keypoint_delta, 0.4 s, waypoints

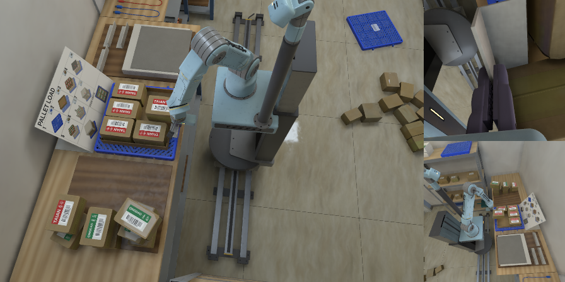R -149 1265 620, -9 100 4, -99 -9 12, 2. Base. Camera 1391, 0 92 39, 100 0 0

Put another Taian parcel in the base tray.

R485506501518500499527504498 B500500500
